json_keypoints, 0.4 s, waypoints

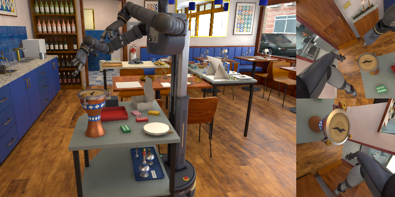R 675 -77 411, 76 -22 -61, -4 92 -38, 96, tips 15 -12 123, 23 106 124, 6 106 125, -10 40 66, -22 39 60. L 468 129 577, 0 0 -100, -100 0 0, 96, tips 15 12 123, 23 -106 124, 6 -106 125, -10 -40 66, -22 -39 60. Base. Camera 921 1419 666, -45 -84 -30, -88 47 0
{"right": {"points": [583.7, -51.4, 484.9, 677.3, -131.1, 433.3, 672.5, -23.8, 389.4], "thumb": [15.1, -12.3, 123.0], "index": [23.3, 105.6, 124.3], "middle": [6.1, 106.3, 125.3], "ring": [-10.2, 40.2, 66.4], "little": [-21.7, 39.0, 60.1]}, "left": {"points": [468.3, 128.7, 696.8, 410.2, 128.7, 576.9, 526.2, 128.9, 576.8], "thumb": [15.1, 12.3, 123.0], "index": [23.2, -105.5, 124.3], "middle": [5.9, -106.2, 125.3], "ring": [-10.2, -40.3, 66.3], "little": [-21.7, -39.0, 60.1]}, "base": [0.0, 0.0, 0.000]}

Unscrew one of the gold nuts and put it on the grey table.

{"right": {"points": [611.3, -49.5, 505.5, 658.3, -127.5, 408.2, 657.2, -13.8, 385.6], "thumb": [14.9, -12.0, 123.1], "index": [22.6, 105.6, 124.3], "middle": [5.4, 106.3, 125.3], "ring": [-10.2, 40.3, 66.5], "little": [-21.4, 39.0, 60.1]}, "left": {"points": [467.5, 128.8, 697.2, 409.5, 128.6, 577.2, 525.5, 128.8, 577.2], "thumb": [15.0, 12.0, 123.1], "index": [22.6, -105.7, 124.2], "middle": [5.5, -106.2, 125.3], "ring": [-10.2, -40.4, 66.4], "little": [-21.4, -39.0, 60.1]}, "base": [-0.1, 0.0, 0.000]}
